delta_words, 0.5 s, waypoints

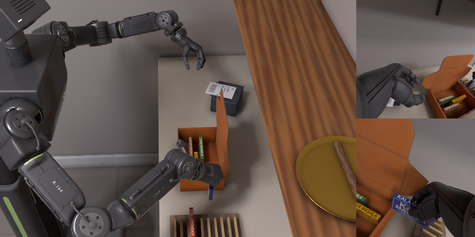R 93 1081 813, -1 94 34, 100 0 4, 8, tips 12 30 104, 20 50 105, 5 50 105, -8 34 48, -18 35 43. L 50 962 1227, -1 69 -72, -100 -5 -3, 26, tips 13 -20 105, 18 -59 105, 3 -58 105, -10 -59 102, -23 -61 92. Base. Camera 1230, 0 71 71, 100 1 0

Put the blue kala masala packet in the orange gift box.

R down 4 away 125 tipaway 0 close 8t501511497i499494498m500495498r499501499l500499501 L away 1 open 1t500500500i500500500m500500500r500501500l500500500 B500500500
